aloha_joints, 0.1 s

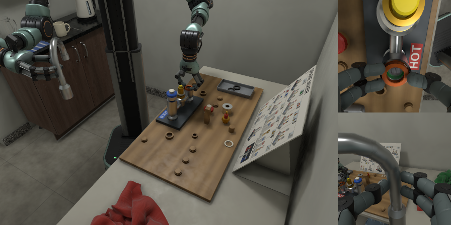R joints 30 3 74 81 -85 14, 605 -31 369, 14 97 -17, 99 -15 0, 13, tips 0 -15 144, 12 15 145, -12 14 145. L joints -23 38 112 35 -86 75, 303 382 100, -3 0 -100, -48 -88 1, 27, tips 0 24 130, 12 -20 131, -12 -20 131. Torso joints 931. Base. Camera 1230 348 717, -77 -5 -64, -4 100 -3
[-0.401, 0.670, 1.957, 0.612, -1.506, 1.305, 0.22, 0.000, 0.024, 0.130, 0.012, -0.020, 0.131, -0.012, -0.020, 0.131, 0.518, 0.051, 1.284, 1.417, -1.484, 0.247, 0.10, 0.000, -0.015, 0.144, 0.012, 0.015, 0.145, -0.012, 0.014, 0.145, 0.931, 0.000, 0.000, 0.000]

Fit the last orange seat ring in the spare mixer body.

[-0.402, 0.675, 1.963, 0.616, -1.508, 1.310, 0.26, 0.000, 0.027, 0.130, 0.012, -0.023, 0.131, -0.012, -0.023, 0.131, 0.518, 0.051, 1.285, 1.417, -1.485, 0.250, 0.00, 0.000, 0.016, 0.125, 0.012, -0.014, 0.131, -0.012, -0.015, 0.130, 0.931, 0.000, 0.000, 0.000]
